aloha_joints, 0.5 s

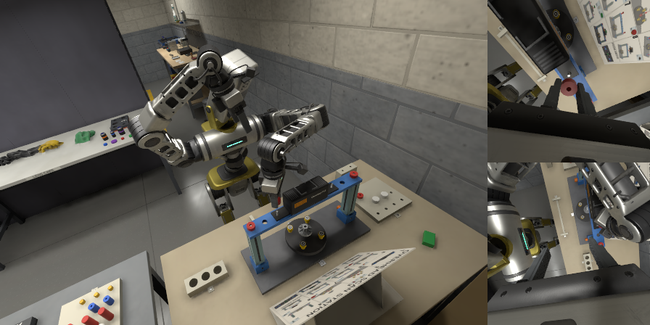R joints 143 18 -84 72 143 -108 162, 311 -22 1348, 0 26 -97, 100 2 0, 74. L joints 114 10 -92 75 112 -98 -68, 452 0 1111, -1 0 -100, 71 -70 0, 29. Torso joints 400. Base. Camera 907 -229 1685, -75 24 -61, 41 90 -16
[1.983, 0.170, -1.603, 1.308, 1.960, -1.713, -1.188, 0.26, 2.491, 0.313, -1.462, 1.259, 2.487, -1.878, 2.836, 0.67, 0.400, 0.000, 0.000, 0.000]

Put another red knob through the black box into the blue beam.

[1.942, 0.187, -1.648, 1.369, 1.934, -1.639, -1.168, 0.14, 2.489, 0.315, -1.463, 1.263, 2.487, -1.875, 2.837, 0.67, 0.401, 0.000, 0.000, 0.000]
